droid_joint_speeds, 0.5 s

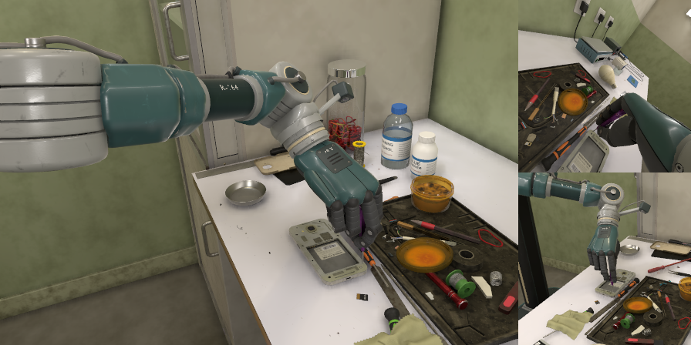R joints 95 40 -111 76 55 -88 116, 664 -334 65, 10 -11 -99, 28 -95 13, 0, tips 15 41 124, 24 56 126, 6 53 125, -10 41 62, -21 40 56. Torso joints 577. Camera 398 -757 447, 26 83 -49, 94 -33 -8

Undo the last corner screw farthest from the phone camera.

[-0.17, -0.45, 0.20, -0.91, 0.23, -0.46, 0.34, 1.00, 0.000, 0.000, 0.000, 0.000, 0.000, 0.000, 0.000, 0.000, 0.000, 0.000, 0.000, 0.000, 0.000, 0.000, 0.000, -0.001]
